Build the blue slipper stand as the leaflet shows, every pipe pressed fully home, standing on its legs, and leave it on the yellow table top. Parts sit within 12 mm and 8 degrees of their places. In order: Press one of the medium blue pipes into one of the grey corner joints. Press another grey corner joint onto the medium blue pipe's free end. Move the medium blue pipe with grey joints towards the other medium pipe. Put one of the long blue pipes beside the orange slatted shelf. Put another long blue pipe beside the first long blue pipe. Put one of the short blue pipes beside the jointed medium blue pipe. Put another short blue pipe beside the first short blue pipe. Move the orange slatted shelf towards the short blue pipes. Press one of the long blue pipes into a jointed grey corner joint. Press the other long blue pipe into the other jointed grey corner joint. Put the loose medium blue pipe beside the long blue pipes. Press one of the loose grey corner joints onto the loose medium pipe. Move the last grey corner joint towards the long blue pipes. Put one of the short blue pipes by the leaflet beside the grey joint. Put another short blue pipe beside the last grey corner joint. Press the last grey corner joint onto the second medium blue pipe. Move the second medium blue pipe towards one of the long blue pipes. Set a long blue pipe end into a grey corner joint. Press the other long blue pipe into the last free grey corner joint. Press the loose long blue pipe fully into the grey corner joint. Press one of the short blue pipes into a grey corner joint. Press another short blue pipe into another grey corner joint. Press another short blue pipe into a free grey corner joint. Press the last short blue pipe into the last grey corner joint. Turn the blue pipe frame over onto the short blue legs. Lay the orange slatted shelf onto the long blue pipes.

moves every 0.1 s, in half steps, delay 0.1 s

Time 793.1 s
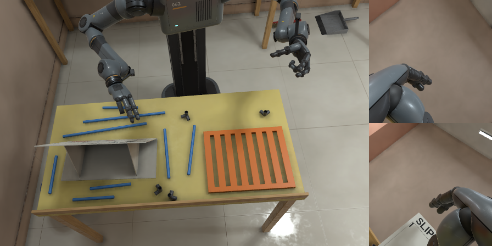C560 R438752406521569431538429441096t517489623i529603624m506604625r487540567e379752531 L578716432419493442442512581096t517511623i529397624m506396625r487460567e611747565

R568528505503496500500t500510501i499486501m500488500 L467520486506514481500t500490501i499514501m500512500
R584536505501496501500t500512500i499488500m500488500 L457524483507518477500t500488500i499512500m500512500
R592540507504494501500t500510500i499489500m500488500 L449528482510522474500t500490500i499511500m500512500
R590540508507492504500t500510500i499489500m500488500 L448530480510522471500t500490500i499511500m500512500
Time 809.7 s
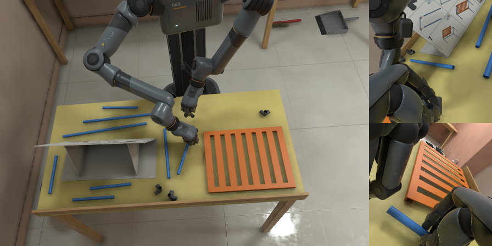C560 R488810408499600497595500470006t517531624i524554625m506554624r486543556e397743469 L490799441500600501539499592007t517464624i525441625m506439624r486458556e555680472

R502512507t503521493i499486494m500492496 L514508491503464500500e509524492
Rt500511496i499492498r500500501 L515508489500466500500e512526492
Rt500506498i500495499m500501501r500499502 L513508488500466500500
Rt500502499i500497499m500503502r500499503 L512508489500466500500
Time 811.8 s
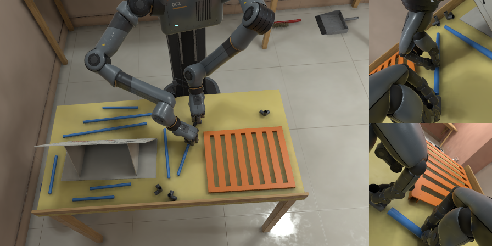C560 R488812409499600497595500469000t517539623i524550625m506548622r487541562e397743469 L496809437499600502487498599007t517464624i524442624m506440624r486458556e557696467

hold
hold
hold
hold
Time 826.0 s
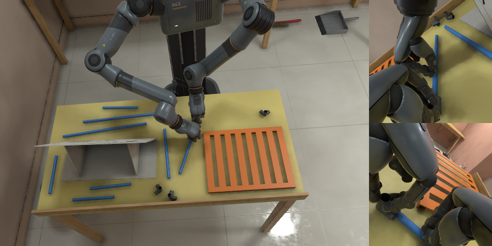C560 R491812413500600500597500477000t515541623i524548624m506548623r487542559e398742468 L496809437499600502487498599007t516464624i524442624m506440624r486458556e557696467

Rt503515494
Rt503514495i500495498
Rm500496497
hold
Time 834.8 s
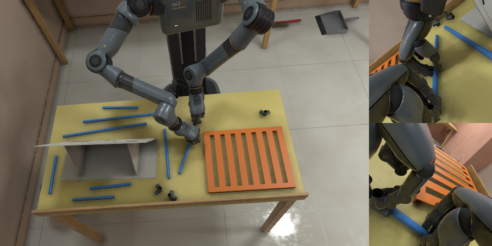C560 R490814411500600500595500469007t516531624i524554625m506554625r487542556e398745469 L495809437499600502487498599007t517465624i524442624m506440624r486458556e557696467

hold
hold
R500502500 L500492500501502501500
R500494500 L500484503501504501500
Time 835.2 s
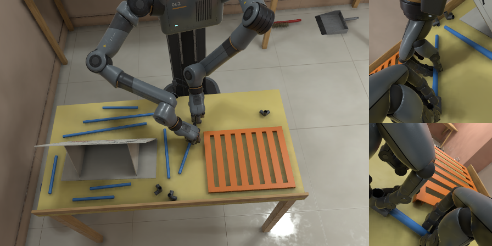C560 R490814411500600500595500469007t516531624i524554625m506554625r487542556e398745469 L495808437499600502488498599007t517465624i524442624m506440624r486458556e557695467

R500476500 L500482503501506501500
R500460500 L500488506501506501500
R495462493497500500500 L499500504501504501500
R489476488 L499514504
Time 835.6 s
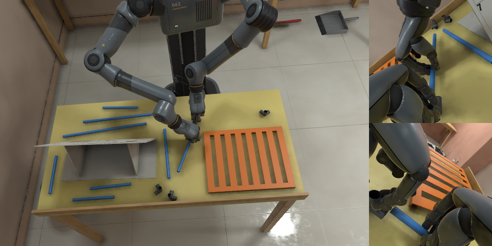C560 R490808410500600499595500469006t516531624i524554625m506554625r487542556e397742469 L495806438498600503491497600007t517465624i524442624m506440624r486458556e559693468

R488498484497500503500 L500518500
R489516488496500502500 L501516499
R494526497
R500526506
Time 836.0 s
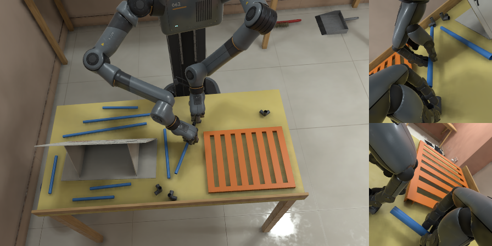C560 R488810408499600497595500469006t516531624i524554625m506554625r487542556e396742469 L495809438498600504491496600007t517465624i524442624m506440624r486458556e559696468

R502522507
R502514504 L500502500
R500506503
hold
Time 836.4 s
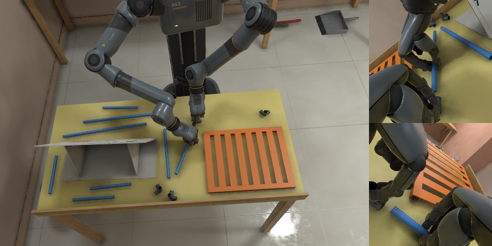C560 R488813409499600497595500469006t516531624i524554625m506554625r487542556e397744470 L495809438498600503491496600007t517465624i524442624m506440624r486458556e559696468

hold
hold
hold
hold
hold
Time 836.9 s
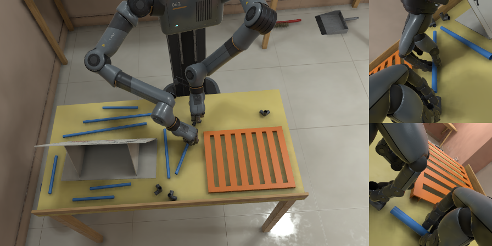C560 R488813409499600497595500469006t516531624i524554625m506554625r487542556e397744470 L495809438498600503491496600007t517465624i524442624m506440624r486458556e559696468

hold
hold
hold
hold
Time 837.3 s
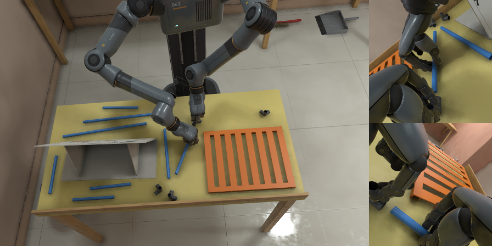C560 R488813409499600497595500469006t516531624i524554625m506554625r487542556e397744470 L495809438498600503491496600007t517465624i524442624m506440624r486458556e559696468

hold
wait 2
Rt503523492i499490495r500501500
hold
hold
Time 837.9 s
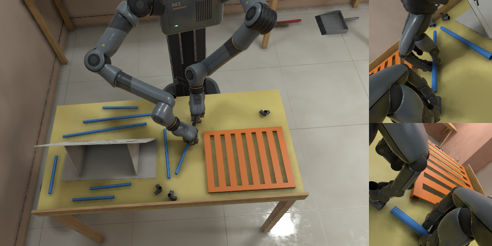C560 R488813409499600497595500469007t517531624i524554624m506554625r486543556e397744470 L495809438498600503491496600007t517465624i524442624m506440624r486458556e559696468

hold
hold
R500500503496500502500
R500498508490500505500
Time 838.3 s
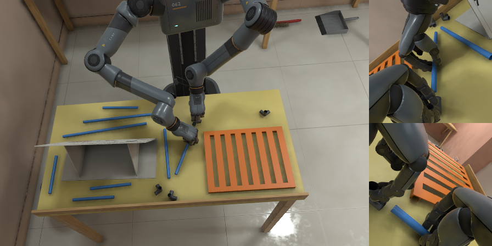C560 R488813409499600497595500469007t517531624i524555624m506554625r486543556e396744470 L495809438498600503491496600007t517465624i524442624m506440624r486458556e559696468

R501496514486500506500
R501494517482500505500
R501494514482502505500
R502496510488502505500
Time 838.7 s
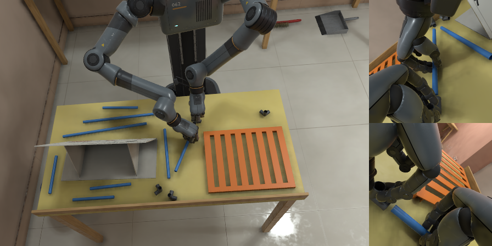C560 R488812412495599486595500468007t517531624i524555624m506554625r486543556e394746473 L495809438498600503491496600007t517465624i524442624m506440624r486458556e559696468

R502498507e497500503
R503500505e499496499
R502500504
R502500504
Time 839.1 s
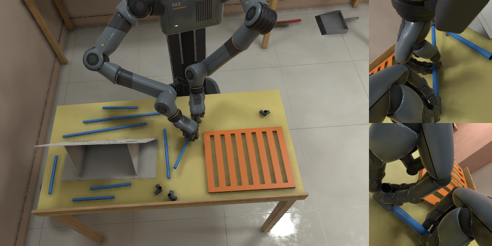C560 R488812413493598482595501468007t517531624i524555624m506554625r486543556e394746474 L495809438498600503491496600007t517465624i524442624m506440624r486458556e559696467

R500498503
hold
R503498503
R501500501504500498500
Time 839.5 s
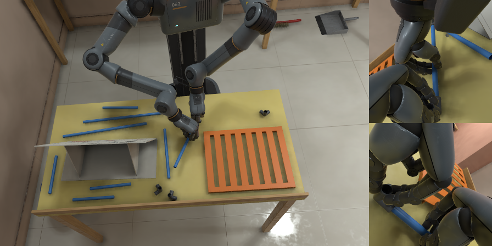C560 R488811413493598482595501468007t517531624i524555624m506554625r486543556e394746474 L495809438498600503491496600007t517465624i524442624m506440624r486458556e559696467

R501506501512500495500
R500514500519498493500
R501514501519498493500
R503510505514500494500
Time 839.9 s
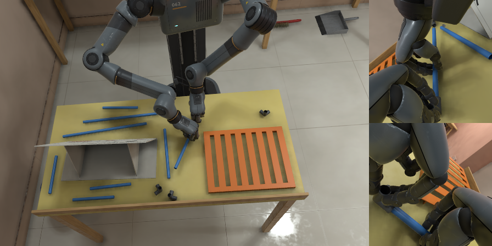C560 R488813413497600491595500468007t516531624i524555624m506554625r486543556e395744472 L495809438498600504491496600007t517465624i524443624m506440624r486458556e559696468

R505508510510500495500
R505506512507500498500
R503508511507500498500 Lt502480493i500509497m500506497
R505512507508500497500
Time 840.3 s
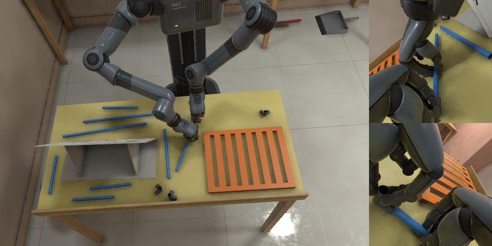C560 R488814414499600497595500468006t516531624i524555624m506554625r486543556e395744471 L495809438498600504491496600007t517467624i524444623m506442623r486458556e559696468

hold
hold
hold
hold
